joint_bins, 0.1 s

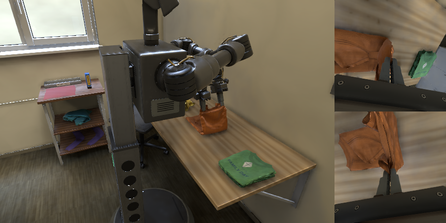R joints 102 -20 -108 104 -71 -4 28, 374 96 173, 18 1 -98, 9 -100 0, 4. L joints 88 33 -99 106 -56 1 -13, 511 112 171, 4 -42 -91, 8 -90 42, 4. Torso joints 741. Base. Camera -201 -879 723, 30 84 -45, 94 -34 -1

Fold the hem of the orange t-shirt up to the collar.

128 130 128 130 127 127 132 13 128 124 128 125 128 128 127 0 128 128 128 131
